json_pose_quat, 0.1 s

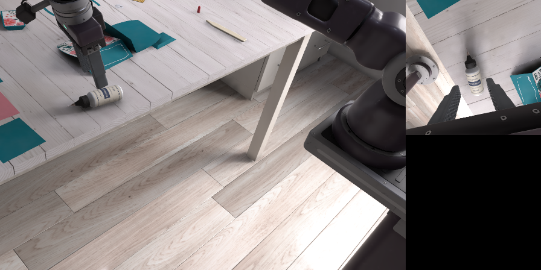R 622 148 88, -5 -25 -97, 99 -16 -1, 52. Camera 35 573 614, 41 -61 -67, -71 -68 18
{"arm": {"position": [0.622, 0.148, 0.088], "rotation": [0.082, 0.755, 0.643, -0.102], "gripper": 0.052}}

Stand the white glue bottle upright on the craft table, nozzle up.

{"arm": {"rotation": [0.083, 0.756, 0.642, -0.100]}}
